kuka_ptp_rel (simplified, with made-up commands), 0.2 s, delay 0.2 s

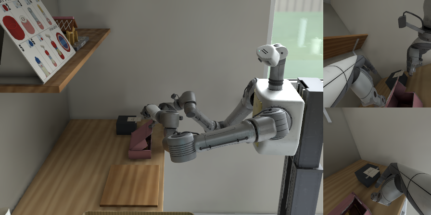R joints 20 25 -16 128 -6 -96 101, 635 -283 952, 62 36 -70, 49 -87 -1, 7, tips 16 34 135, 16 68 135, 7 47 80, -11 43 71. L joints 76 38 -86 105 -13 -36 101, 656 -137 1016, 45 -49 -74, -51 54 -67, 46, tips 12 -8 134, 16 -94 135, 7 -47 80, -10 -44 71. Torso joints 671. Base. Camera 402 1596 1784, 10 -92 -37, -99 -10 -1

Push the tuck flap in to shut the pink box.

R: PTP_REL {A1 6.45, A2 4.03, A3 -1.98, A4 -6.51, A5 9.09, A6 1.18, A7 -11.09}
R: GRIP(7.4)
L: GRIP(45.9)
